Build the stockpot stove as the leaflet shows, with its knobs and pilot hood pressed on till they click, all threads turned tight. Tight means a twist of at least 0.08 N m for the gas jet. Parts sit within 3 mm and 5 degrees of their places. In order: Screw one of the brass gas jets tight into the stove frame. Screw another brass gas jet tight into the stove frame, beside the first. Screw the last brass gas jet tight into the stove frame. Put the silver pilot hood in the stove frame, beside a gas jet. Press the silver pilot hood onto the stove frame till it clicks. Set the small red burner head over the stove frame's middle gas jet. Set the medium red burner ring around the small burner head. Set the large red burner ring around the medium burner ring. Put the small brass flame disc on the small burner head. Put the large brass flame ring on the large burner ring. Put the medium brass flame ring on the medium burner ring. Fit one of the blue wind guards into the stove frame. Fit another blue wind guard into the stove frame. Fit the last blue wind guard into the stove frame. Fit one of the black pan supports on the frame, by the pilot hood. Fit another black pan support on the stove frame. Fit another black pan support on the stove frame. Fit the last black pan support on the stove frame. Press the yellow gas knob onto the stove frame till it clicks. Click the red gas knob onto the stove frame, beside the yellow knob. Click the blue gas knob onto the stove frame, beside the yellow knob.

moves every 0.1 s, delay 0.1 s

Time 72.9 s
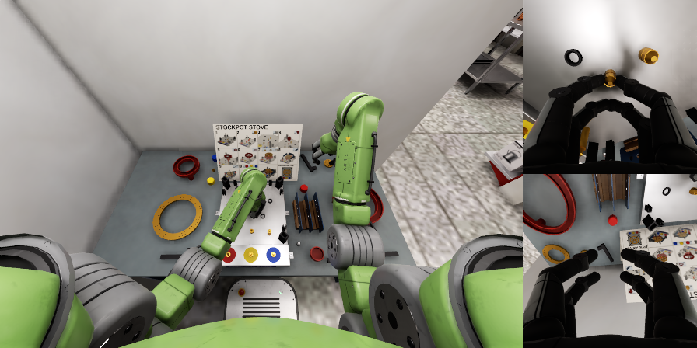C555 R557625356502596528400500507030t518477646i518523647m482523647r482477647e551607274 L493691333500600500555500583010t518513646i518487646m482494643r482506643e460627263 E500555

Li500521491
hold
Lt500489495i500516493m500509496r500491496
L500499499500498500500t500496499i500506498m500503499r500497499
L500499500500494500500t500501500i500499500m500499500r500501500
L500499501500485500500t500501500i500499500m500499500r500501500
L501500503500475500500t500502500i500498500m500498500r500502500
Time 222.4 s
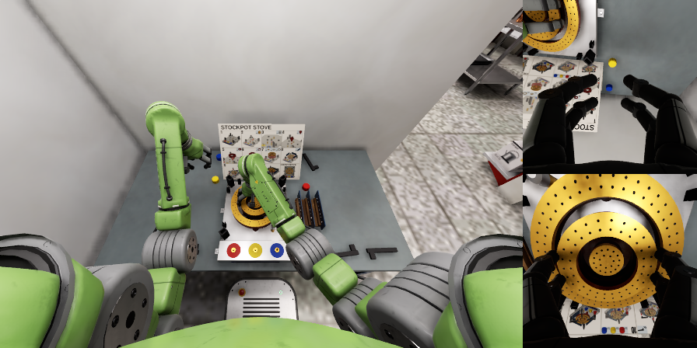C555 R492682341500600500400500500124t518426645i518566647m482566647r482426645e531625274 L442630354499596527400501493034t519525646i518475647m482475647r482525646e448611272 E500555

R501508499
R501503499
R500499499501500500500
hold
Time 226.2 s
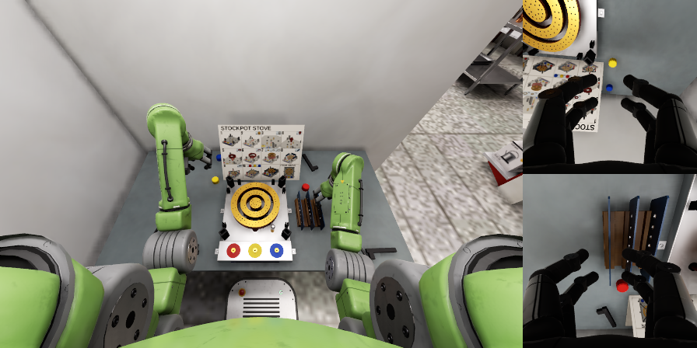C555 R569678338499600500400499498044t519464647i518524647m482525647r482475647e553625263 L442631354498596527400500493034t519525646i518475647m482475647r482525646e448612272 E500555

Rt500513499r500504499
Rt500505498i500490497m500490497r500510497
Rt500514494i500476490m500476490r500524490
R500501499t500502500i500497499m500497499r500502500
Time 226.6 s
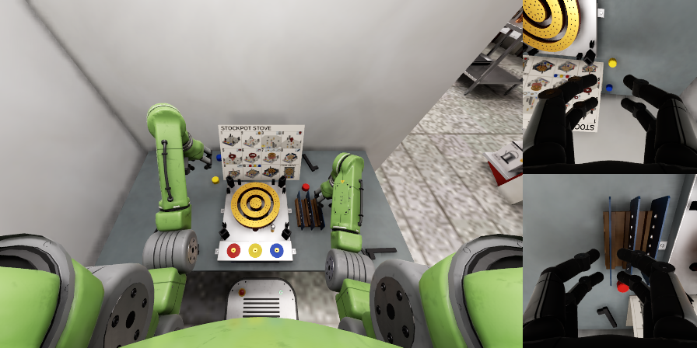C555 R569678338500600500400500498022t519479646i518518646m482518647r482483646e553625263 L442631354498596527400500493034t519525646i518475647m482475647r482525646e448612272 E500555

R499510500t500510498i500489496m500489496r500510496
R498520500t500496503i500513505m500511504r500489504
R499527500
R500528499
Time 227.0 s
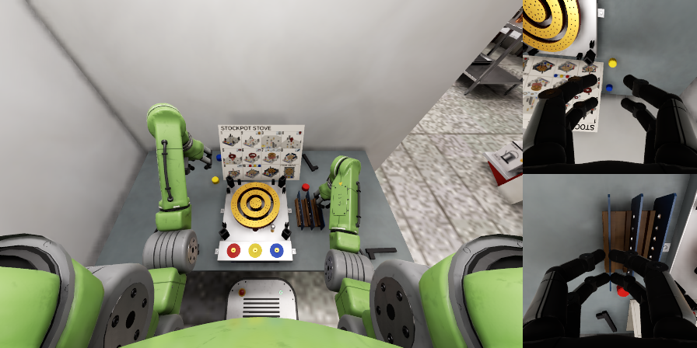C555 R569683338500600500400500498008t519485645i518510644m482510644r482489644e553627263 L442631355498596527400500493034t519525646i518475647m482475647r482525646e448612272 E500555

R500523499501501500500
R499516499
R499508499
R500503499
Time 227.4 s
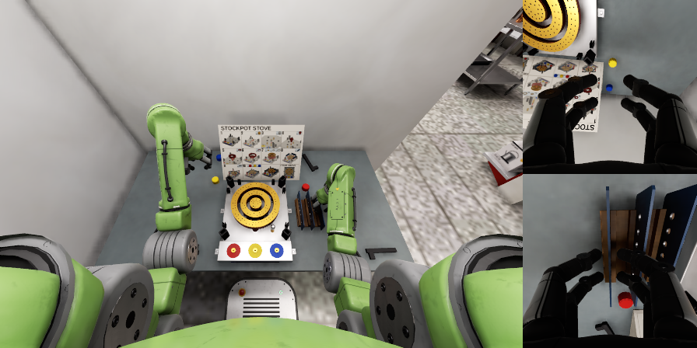C555 R569692338500600500400500499020t519482646i518517647m482517646r482483646e553630263 L442631354498596527400500493034t519525646i518475647m482475647r482525646e448612272 E500555

hold
R500499499
Rt500503500i500497500m500498500r500502500
Rt500505500i500495500m500496500r500505500
Rm500496500
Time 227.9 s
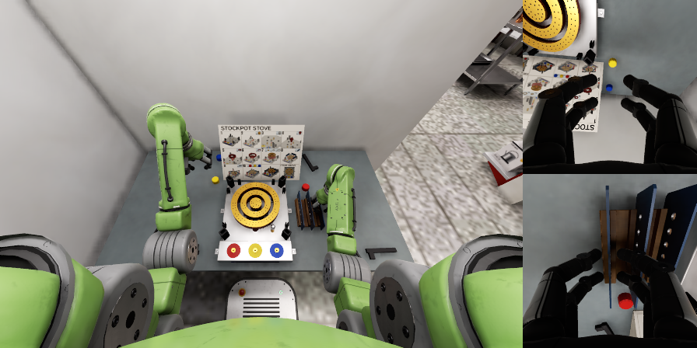C555 R569693339500600500400500499020t519482646i518517647m482517646r482483646e553630263 L442631354498596527400500493034t519525646i518475647m482475647r482525646e448612272 E500555

Rt500505500i500495500m500496500r500505500
Rt500505500i500495500m500496500r500505500
Rt500505500i500495500m500496500r500505500
Rt500505500i500495500m500495500r500505500
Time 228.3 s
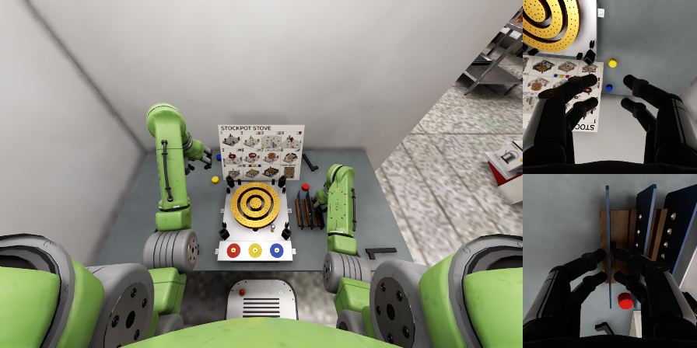C555 R569693338500600500400500499006t519489646i518511647m482513646r482489647e553630263 L442631354498596527400500493034t519525646i518475647m482475647r482525646e448612272 E500555

Rt500505500i500495500m500495500r500505500
Rt499500500i500499500m500495500r500505500
Rt500506497i500490495m500492496r500509496
Rt500519489i500472483m500474484r500527483
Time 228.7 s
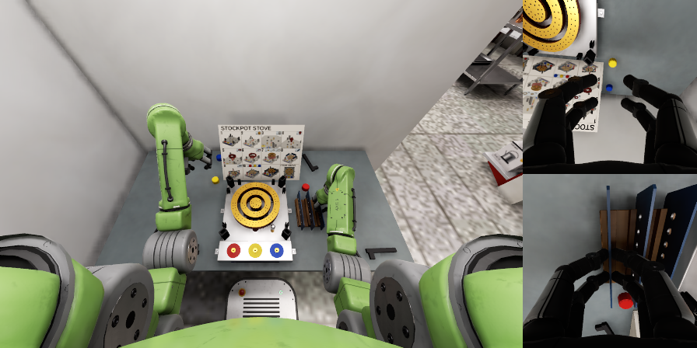C555 R569692339500600500400500499001t518492647i518509647m482509647r482493648e553630263 L442631354498596527400500493034t519525646i518475647m482475647r482525646e448612272 E500555

Rt500530480i500459469m500460470r500540468
R500497499t500532477i500456463m500457465r500543463
R500489499t500531478i500456464m500458466r500542465
R499480499
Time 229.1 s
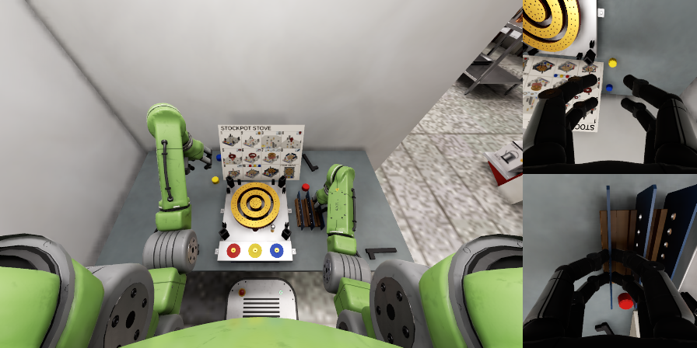C555 R569692338500600500400500499000t518495645i518507646m482507645r482495645e553630262 L442631354498596527400500493034t519525646i518475647m482475647r482525646e448612272 E500555

R496472499
R490467500
R478459501
R466456502
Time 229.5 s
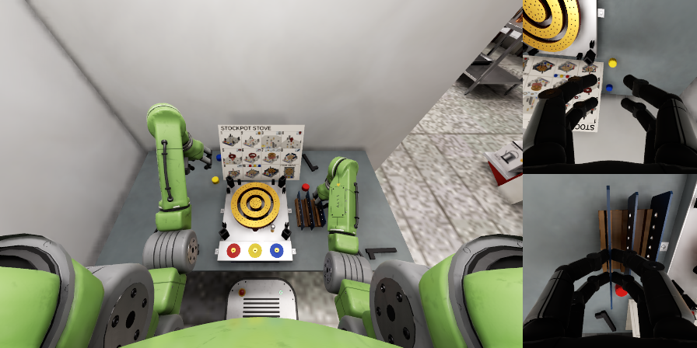C555 R566681339500600501400500499000t518495645i518507646m482507645r482495646e553627262 L442631354498596527400500493034t519525646i518475647m482475647r482525646e448612272 E500555

R453464503
R443479503
R438494503
R440504503
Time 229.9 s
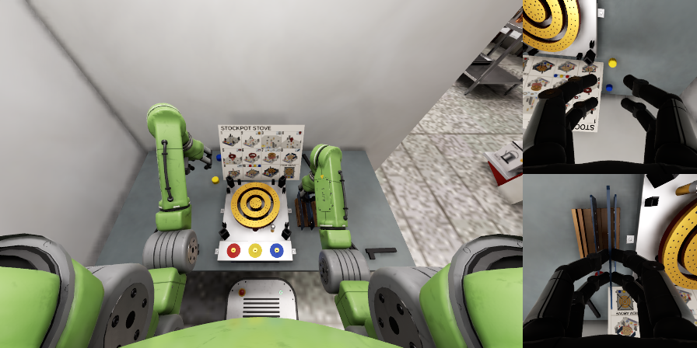C555 R546669340500600501400500499000t518495645i518507646m482507645r482495646e549623264 L442631354498596527400500493034t519525646i518475647m482475647r482525646e448612272 E500555

R452510502
R467510501
R483506500
hold
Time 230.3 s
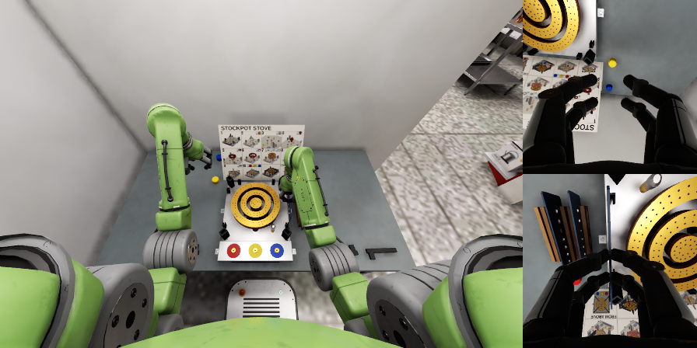C555 R530672341501600500400501499000t518495645i518507646m482507645r482495646e545625267 L442631354498596527400500493034t519525646i518475647m482475647r482525646e448612272 E500555

hold
hold
hold
R501505499498500502500
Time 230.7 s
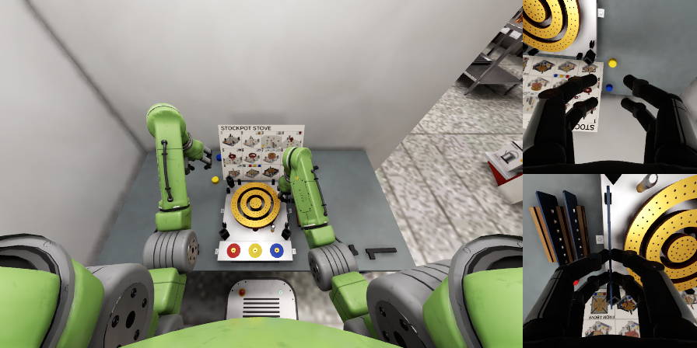C555 R528673341500600500400500499000t518495645i518507646m482507645r482495646e544626267 L442631354498596527400500493034t519525646i518475647m482475647r482525646e448612272 E500555

R502510500497500503500
R502513500497500502500
R501511500498500501500
R500510499
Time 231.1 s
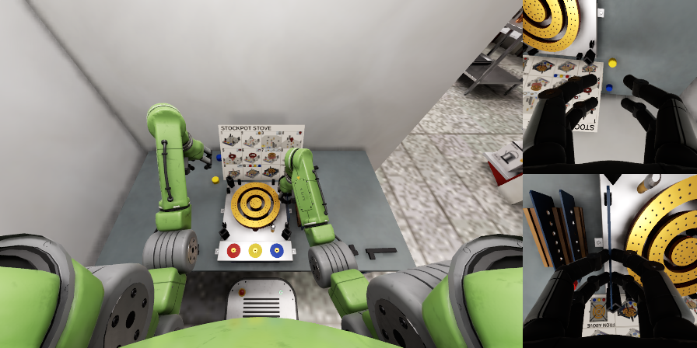C555 R528677341497600496400497499000t518495645i518507646m482507645r482495646e545626268 L442631354498596527400500493034t519525646i518475647m482475647r482525646e448612272 E500555

R500508499
R500504501
R500501502
R500501501502500500500
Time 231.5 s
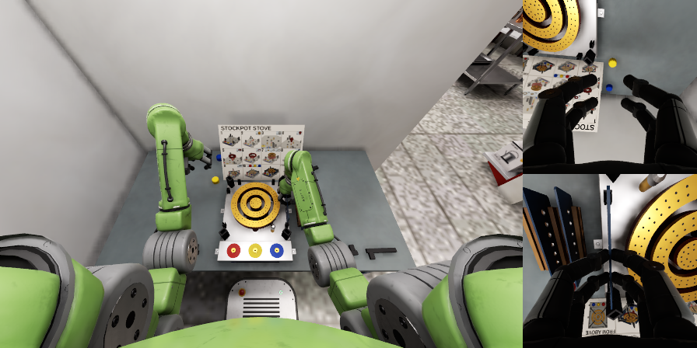C555 R528680342497600496400497499000t518495645i518507646m482507645r482495646e544628269 L442631354498596527400500493034t519525646i518475647m482475647r482525646e448612272 E500555

R500501498504500500500
R500501497504500500500
R500501497503500500500
R500501498
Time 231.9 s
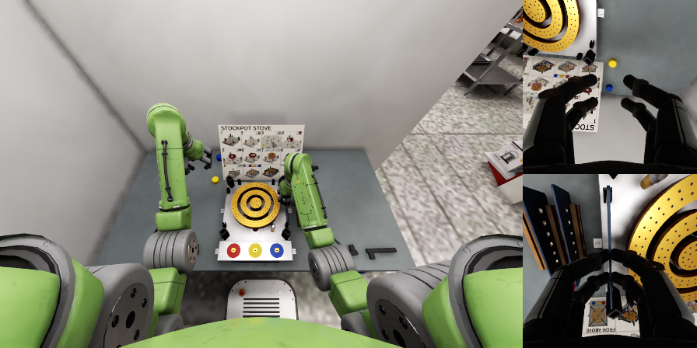C555 R528681342497600499400497499000t518495645i518507646m482507645r482495646e545629267 L442631355498596527400500493034t519525646i518475647m482475647r482525646e448612272 E500555

hold
hold
hold
R500506499
R500513499
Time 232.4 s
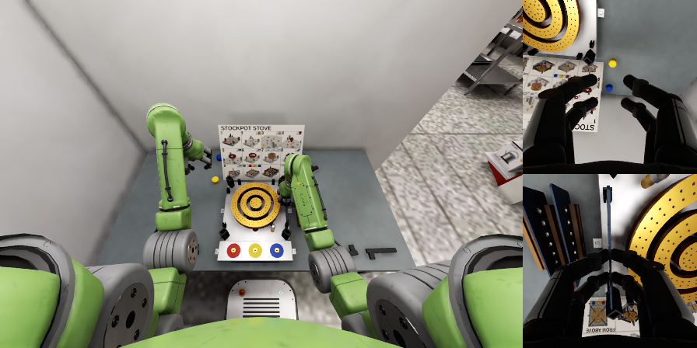C555 R528682341497600500400497499000t518495645i518507646m482507645r482495646e545629266 L442631354498596527400500493034t519525646i518475647m482475647r482525646e448612272 E500555

R500515499
R500512499
R501506499
Rt501530479
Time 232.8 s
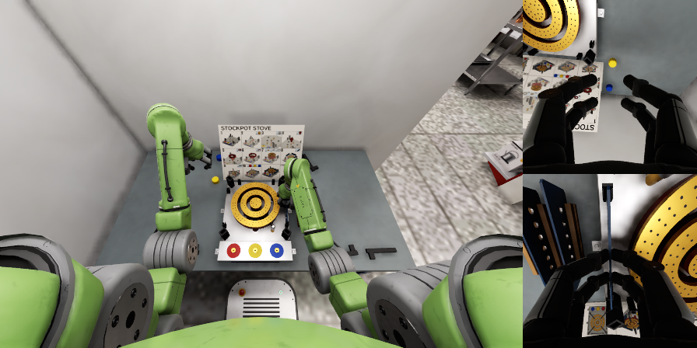C555 R528687341497600500400497499000t518495645i518507646m482507645r482495646e545631265 L442631354498596527400500493034t519525646i518475647m482475647r482525646e448612272 E500555

R500501498
hold
Rt500523485i500464475m500466476r500534476
Rt500508496i500486494m500487494r500513494
Rt500499500i500500501m500500501r500500501
Rt500499500i500501500m500501500r500499500
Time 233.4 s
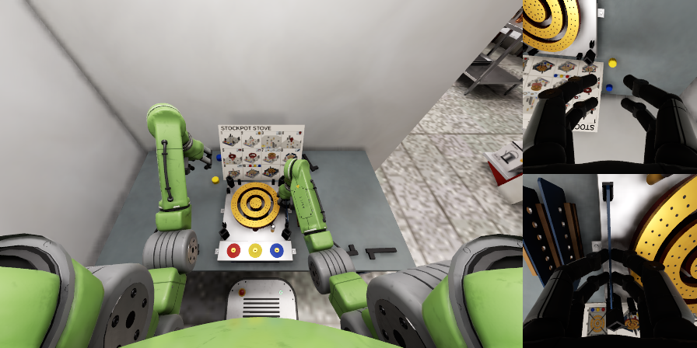C555 R528687341497600500400497499000t519494646i518507646m482507646r482494646e545631266 L442631355498596527400500493034t519525646i518475647m482475647r482525646e448612272 E500555

Rt500499500i500502500m500502500r500499500
Rt500499499i500502499m500502499r500499499
Rt500498499i500502499m500502499r500498499
hold
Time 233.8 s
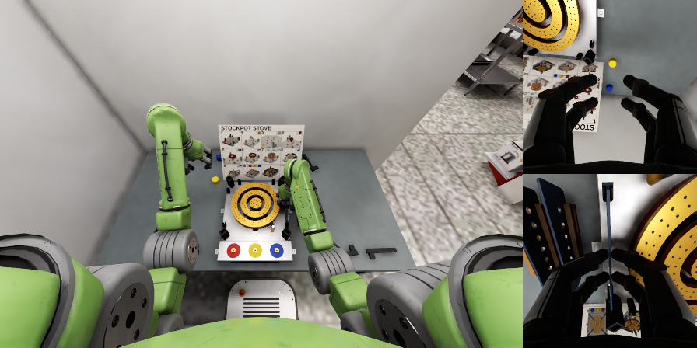C555 R528688341497600500400497499002t519491645i518510646m482510646r482491646e545631265 L442631354498596527400500493034t519525646i518475647m482475647r482525646e448612272 E500555

R501497499t500499500
R501489499t500499501i500502501m500501501r500498501
R505479499t500498501m500501501r500498501
R521476498500500499500t500498501m500501501r500498501
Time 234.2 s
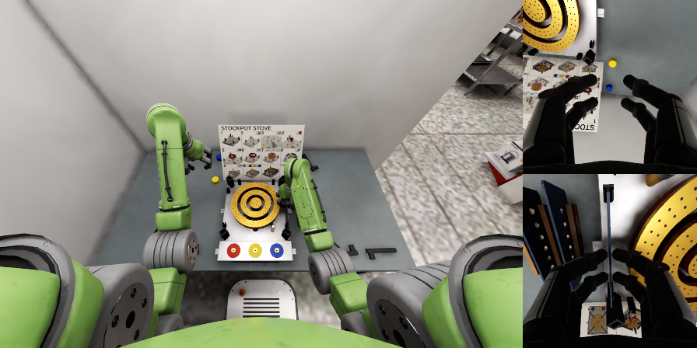C555 R529686341497600500400497499005t519490645i518511646m482511646r482490646e545631265 L442631354498596527400500493034t519525646i518475647m482475647r482525646e448612272 E500555

R539479495t500498501i500501500m500501500r500498500
R552486493499500498500m500501500
R557493493
R549498494
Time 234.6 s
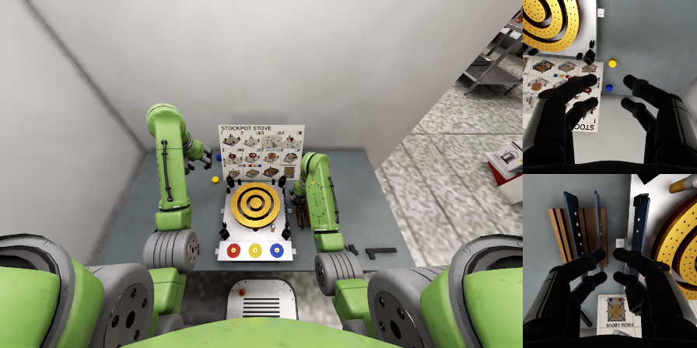C555 R545678339498600500400498499009t519488647i518512647m482512646r482488646e548628263 L442631354499596527400501493034t519525646i518475647m482475647r482525646e448612272 E500555

R536500495500500498500
R519501497
hold
hold
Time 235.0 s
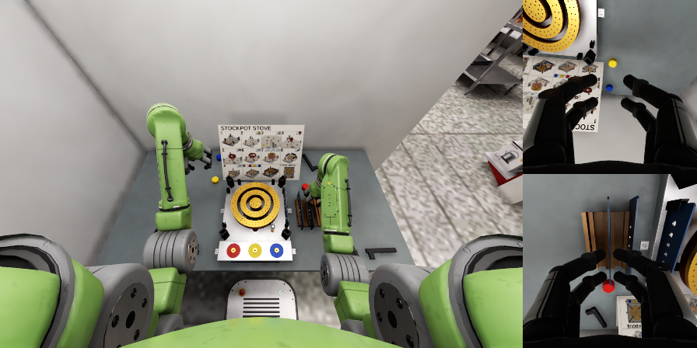C555 R557678338499600500400499499009t519487647i518513647m482513646r482487646e551628262 L442631355498596527400500493034t519525646i518475647m482475647r482525646e448612272 E500555

R499499499
hold
hold
R500510497t500495500i500505500m500505500r500495500
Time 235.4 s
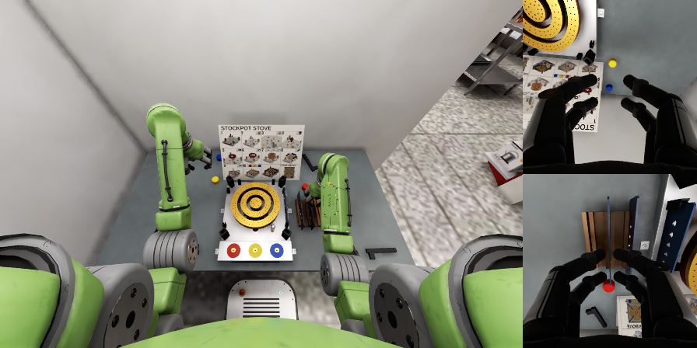C555 R558678338500600500400500499009t519487647i518513647m482513646r482487646e551628262 L442631354498596527400500493034t519525646i518475647m482475647r482525646e448612272 E500555

R500521495
R500528494
R500528496t500498500
R500524497i500501500
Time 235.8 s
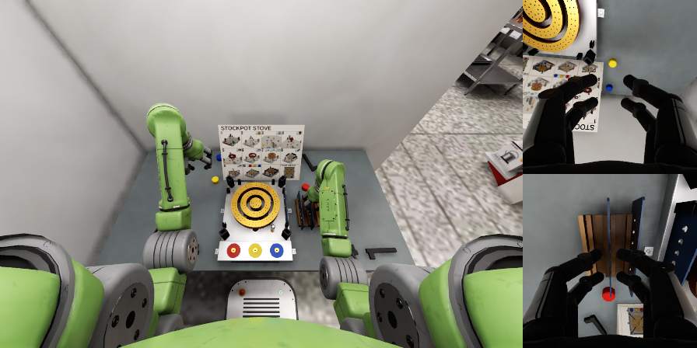C555 R558686337500600500400500499019t519483647i518517647m482517646r482483646e551631261 L442631354498596527400500493034t519525646i518475647m482475647r482525646e448612272 E500555

R500517498
R500508499
hold
hold
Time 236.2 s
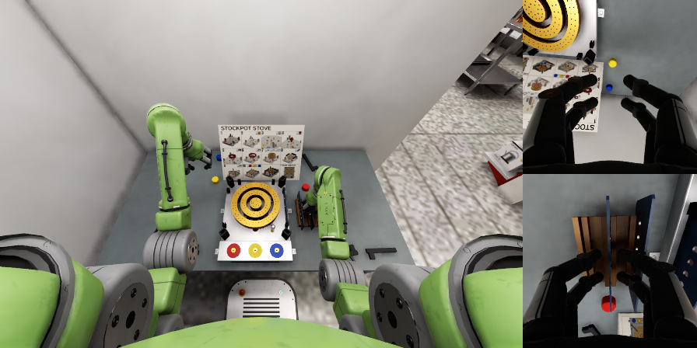C555 R558693336500600500400500499020t519482647i518518647m482518646r482482646e551633260 L442631354498596527400500493034t519525646i518475647m482475647r482525646e448612272 E500555

hold
R500485499
R500470499
R500462500
R500466499
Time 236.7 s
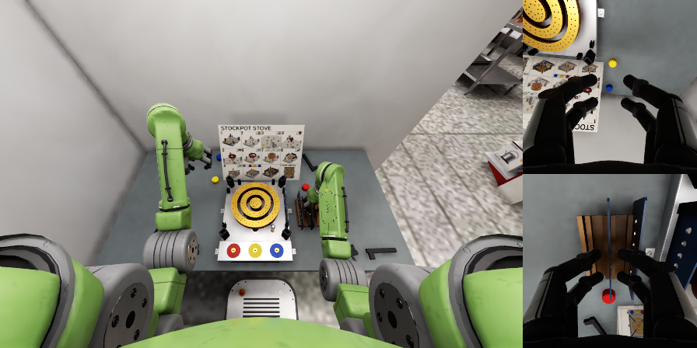C555 R558685336500600500400500499020t519482647i518518647m482518646r482482646e551632260 L442631354498596527400500493034t519525646i518475647m482475647r482525646e448612272 E500555

R500478499
hold
hold
hold
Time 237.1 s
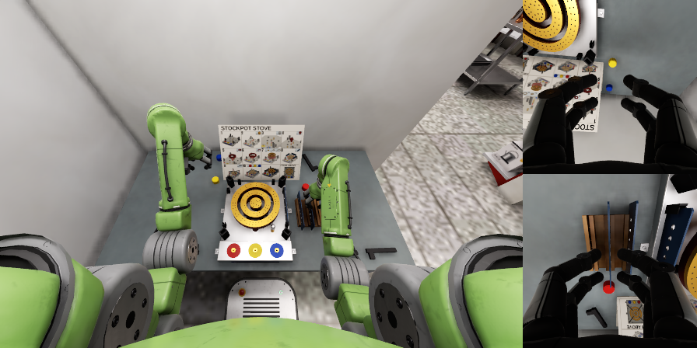C555 R558678337500600500400500499020t519482647i518518647m482518646r482482646e551628261 L442631355498596527400500493034t519525646i518475647m482475647r482525646e448612272 E500555

hold
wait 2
R500500498
hold
hold
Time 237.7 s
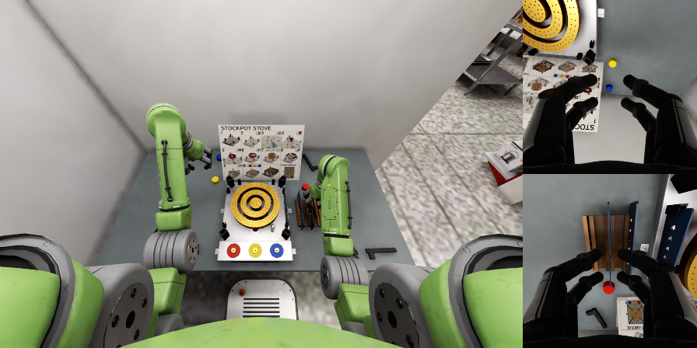C555 R558678336500600500400500499020t519482647i518518647m482518646r482482646e551629261 L442631354498596527400500493034t519525646i518475647m482475647r482525646e448612272 E500555

hold
R510487502501501500500 L513504496499500500500t500495500i500505500m500505500r500496500
R522473505502503499500 L527510494498500500500
R534458509503504499500 L544517491497501500500t500495500i500505500m500505500r500496500
R543451512504506498500 L555521489497501500500t500497500i500504500m500504500r500496500
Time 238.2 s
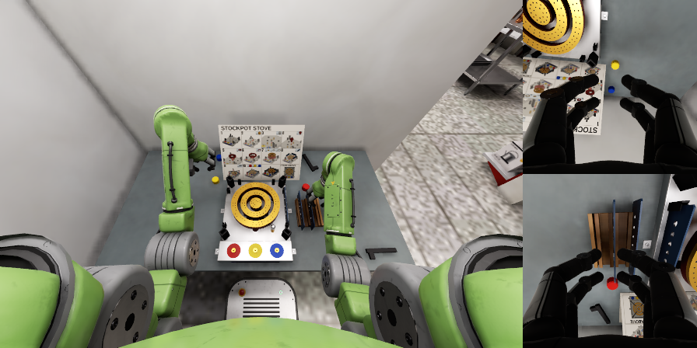C555 R562673337501600501400501501020t519482647i518518647m482518646r482482646e552627262 L447633353499597526400500493027t519521647i518478647m482478647r482522646e450612271 E500555

R550449515508511497500 L561524487496501500500t500493498i500510497m500510497r500490497
R554453514511516496500 L562525487496501500500t500499500i500501500m500501500r500499500
R557458506512521495500 L561525487495501499500r500500501
R558461497512525496500e508496503 L561525488495501499500e517506504
